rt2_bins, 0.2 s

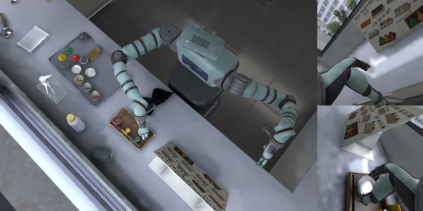R 557 25 54, -1 -1 -100, 65 76 -1, 51, tips 13 7 105, 18 70 105, 3 72 105. L 253 564 144, 0 -1 -100, -94 -34 0, 81, tips 13 10 103, 18 -89 104, 3 -89 105. Base. Camera 781 306 1479, -26 -22 -94, -68 73 2

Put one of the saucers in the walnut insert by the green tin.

0 127 129 123 129 128 129 140 128 128 128 128 128 128 128 128 128 128 128 128 128 128 128 0 128 128 128 128 128 128 128 128 128 128 128 128
